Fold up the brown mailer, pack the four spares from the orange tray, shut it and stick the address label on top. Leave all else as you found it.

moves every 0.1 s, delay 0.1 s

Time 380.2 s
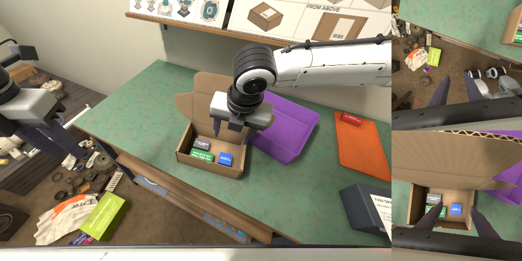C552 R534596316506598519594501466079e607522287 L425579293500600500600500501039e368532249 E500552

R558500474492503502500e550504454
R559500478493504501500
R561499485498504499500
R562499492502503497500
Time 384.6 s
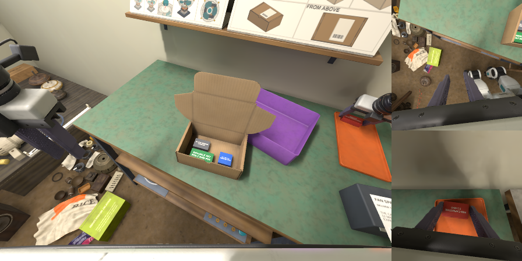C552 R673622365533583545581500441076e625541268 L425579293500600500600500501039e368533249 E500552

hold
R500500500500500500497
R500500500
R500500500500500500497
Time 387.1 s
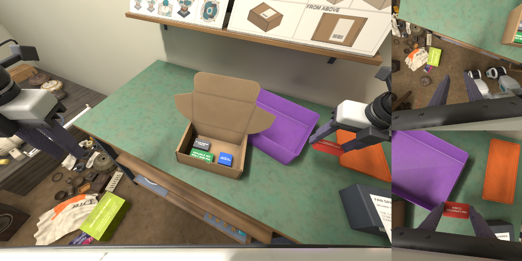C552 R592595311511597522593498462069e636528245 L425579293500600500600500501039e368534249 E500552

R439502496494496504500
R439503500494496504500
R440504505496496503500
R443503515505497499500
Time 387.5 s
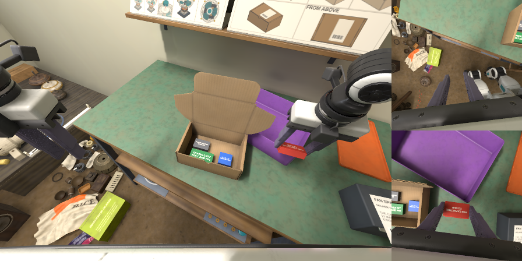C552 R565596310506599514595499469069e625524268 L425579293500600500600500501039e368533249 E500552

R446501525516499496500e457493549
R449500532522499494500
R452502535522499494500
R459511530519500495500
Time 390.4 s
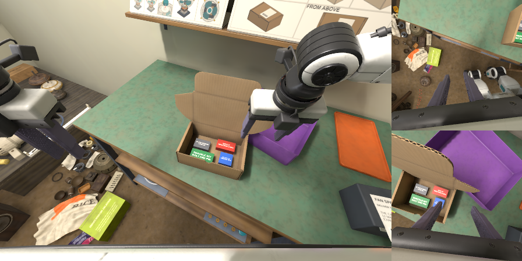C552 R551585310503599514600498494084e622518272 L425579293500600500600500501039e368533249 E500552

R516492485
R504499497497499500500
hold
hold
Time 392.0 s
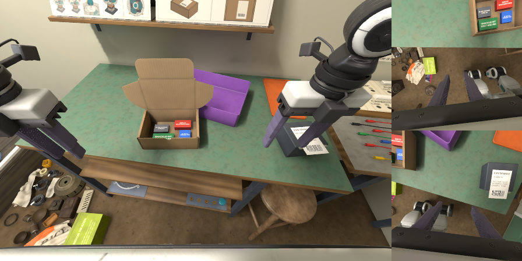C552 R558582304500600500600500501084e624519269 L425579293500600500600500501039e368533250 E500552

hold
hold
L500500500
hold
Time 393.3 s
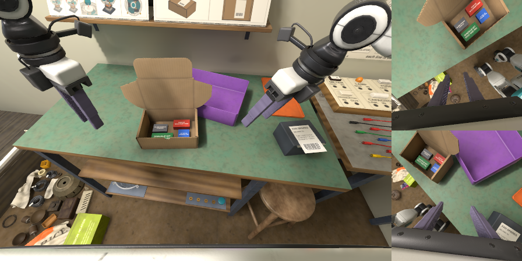C552 R541582331466593514576518563078e621526274 L431575322497600497579501439039e383526275 E500552

R471499545515468515500 L511494552500534502500
R472499544515468515497 L511493552500534501500
R473499543515469514500 L511494551500533501500
R476499537513473513497 L510495546500530502500
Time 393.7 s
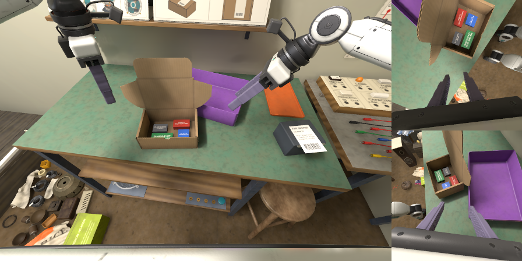C552 R529582350440580509532513594072e610535285 L436572345494600497539500408039e400521288 E500552

R480499532511477511500 L509495540500526502500
R483499526510481509497 L508495533501522501500
R489500514506489505500 L504497520501513500500
R496500504503497502497
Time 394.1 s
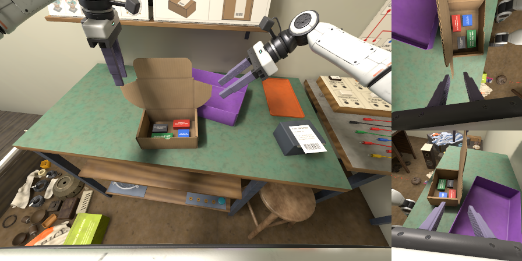C552 R520582363427569498498501600066e595540294 L440570360492600499504499400039e414519295 E500552

hold
R501500500500500500497
hold
R500500501500500500497
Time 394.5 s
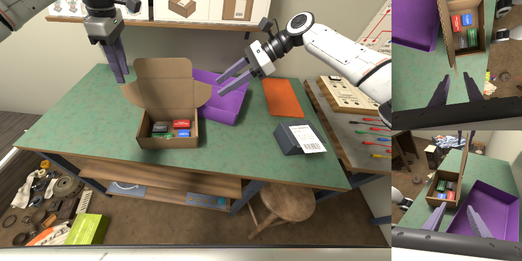C552 R520582363427568498497500600060e595540294 L440570361491600499502500400039e414519295 E500552

hold
R500500500500501500497
hold
R500500500500500500497
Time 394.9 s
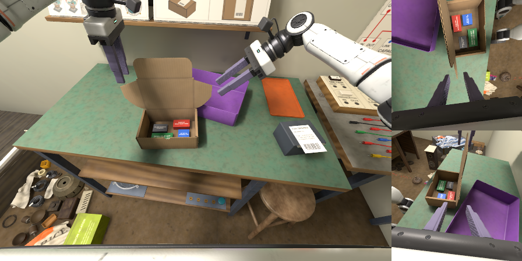C552 R520581363427568498498500600054e595541294 L440570361491600499502500400039e414519295 E500552

hold
R500500500500500500497
hold
R500500500500500500497
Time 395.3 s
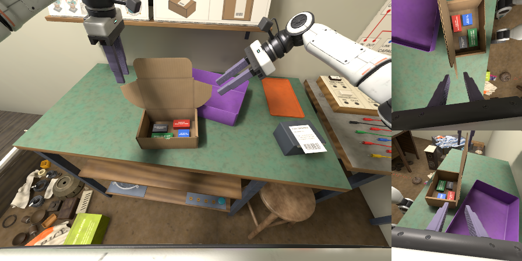C552 R520581363427568498498500600048e595541294 L440570361491600499502500400039e414519295 E500552

hold
R494506500500500500497 L499507500
R481518501500499500500 L498522500500499500500
R473525501e483508507 L497531500e492512498
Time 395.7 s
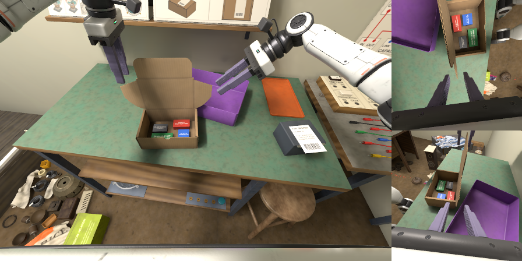C552 R518584363427568498497500600042e592542295 L439573361491600499503500400039e413522295 E500552

R474522501 L497529500
R483515500 L498518500
R493507500 L500507500
hold
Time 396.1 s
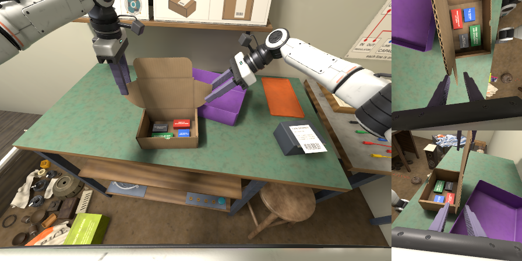C552 R508592363427568497496500600042e588545296 L438583361491600499503500400039e411525294 E500552

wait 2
R500500500 L500500500
R500500500500500500460 L500500500500500500461
R500500500500500500460
R500500500500500500460
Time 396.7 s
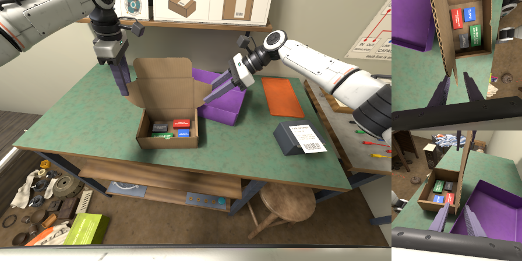C552 R508592363427568498497500600034e588545296 L438583361491600499503500400039e411525294 E500552

R500500500500500500466
hold
hold
R500500500500501500500 L500500499500499500500
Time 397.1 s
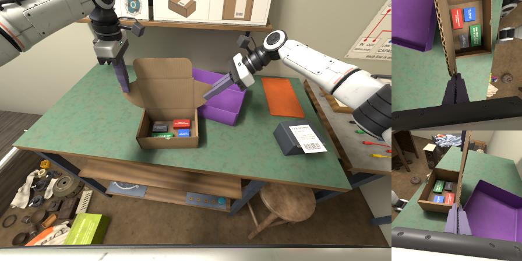C552 R508592363427568497497500600002e588545296 L438583361491600499503500400002e411525294 E500552

R500500498500509499500 L501500496500491500500
R500501494500519499500 L501500493500481500500
R500501490500523499500 L502500491500477500500
R498501490500523499500e531489483 L503500491500477500500
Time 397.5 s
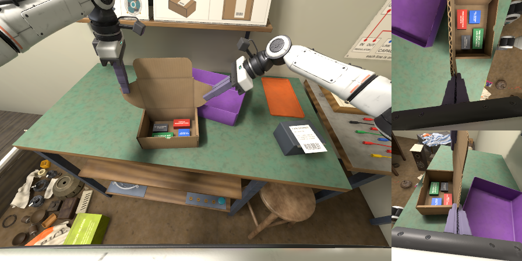C552 R508592361428568515521500598002e601545290 L439583358492600498526500404002e409525294 E500552

R497501492501521499500e522479489 L503500491500478500500
R497501492501520499500e516477492 L503500491501478500500
R497502491500520500500e509484495 L503500492500478500500
R495502491500520500500e504497497 L504500493500479500500
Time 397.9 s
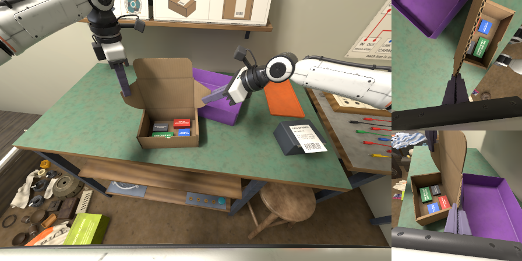C552 R507592358437567539551498586002e609537286 L441583355493600497556502417002e407526293 E500552

R494503492500520500500e498512500 L505501492501479500500
R494503493501520500500e493524502 L505501492502478499500
R494504494501520500500e487530504 L506501492502478499500
R492505494502526501500e475538508 L508501492503473498500
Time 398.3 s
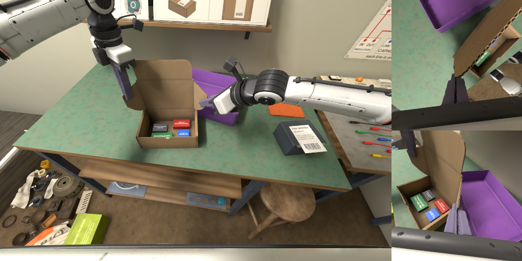C552 R505592354452565559576497565002e607546286 L443584351495600499580503440002e404527291 E500552

R490506493503534502500e457540515 L512502490504466498500
R488507493505538503500e439536520 L513503489506462496500
R487508494507538505500e429533516 L514505490509462495500
R489509493510532506500e436530507 L512507490512467494500
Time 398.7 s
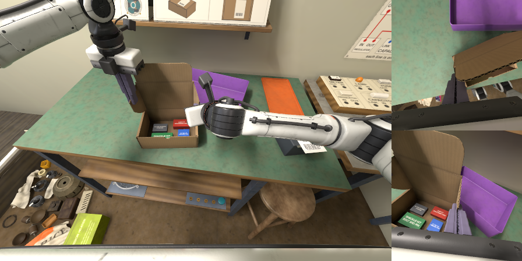C552 R499593351488555583599498515002e582562292 L449585347498600508600502491002e398529288 E500552

R493511493513522505500e455525498 L509509489515477495500
R497512493516512503500e475521493 L505511489517487497500
R500513493517505502500e489517492 L502512489518495499500
R502513494517501500500e496514492 L500513489518500500500
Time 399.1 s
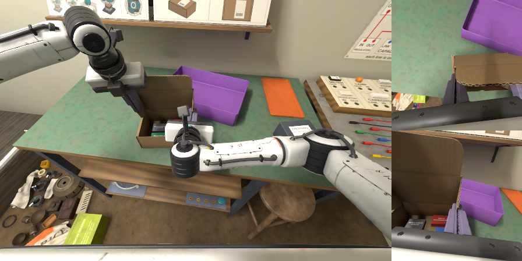C552 R497597348503531595600505495002e570571290 L451590342499594534599496513002e388533280 E500552

R503512495516499499500e499511493 L499513490516502502500
R503510497511499498500 L499509493511503502500
R502506499504500499500
L500500500500500500500
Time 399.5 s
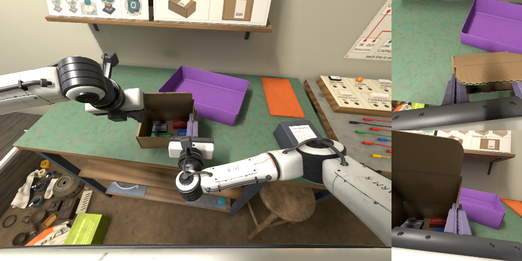C552 R497600346501513599600504499002e570575289 L451594339499586550600496509002e383536275 E500552

hold
hold
L500500500499500500540
L500500500499500500540
L500500500500500500540
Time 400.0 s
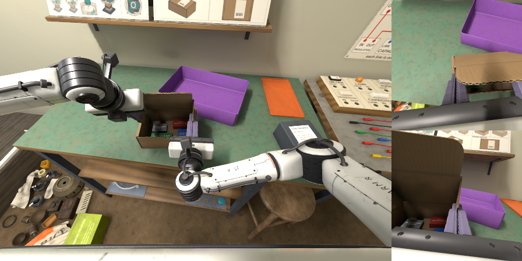C552 R497600346501513599600504499002e570575288 L451594339499586550600496509012e383536275 E500552

L500500500500500500540
L500500500499500500521
hold
hold
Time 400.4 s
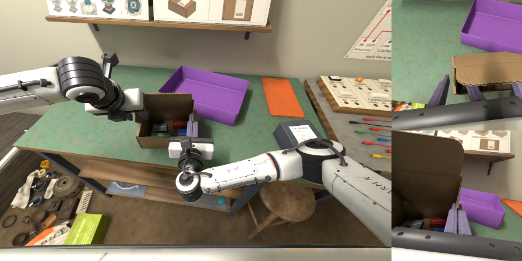C552 R497600346501513599600504499002e570575288 L451594339499587550600496509054e383536275 E500552

hold
L499490495500502500500
L496472485499505501500e491484491
L488465485497513504500
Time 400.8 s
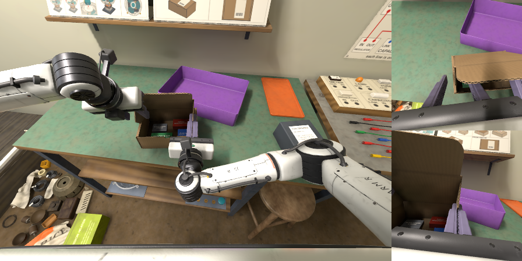C552 R497600346501513599600505499002e570575288 L450588336500587549600497505054e381533273 E500552

L478474493495525508500
L475481502493532511500
L479481507492534511500
L488478512492534511500
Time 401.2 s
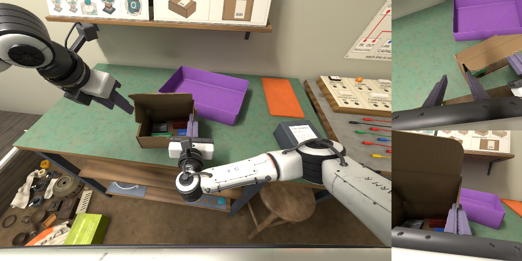C552 R497600346501513599600504498002e570575288 L441577335507592539592509462054e376528265 E500552

L496475517493534512500
L501473520493535512500
L502474520493535511500e525482526
L506478518494534511500
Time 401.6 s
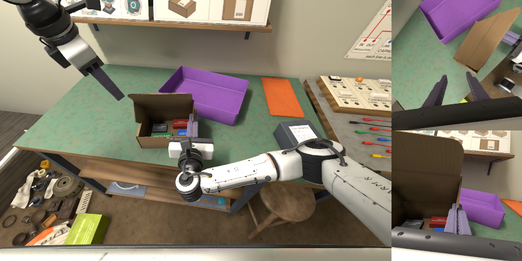C552 R497600346501513599600504498002e569575288 L440566343508597524558515420054e384521275 E500552

L514483514494534512500
L527491507494532511500
L539500501495528509500
L549506498497519506500
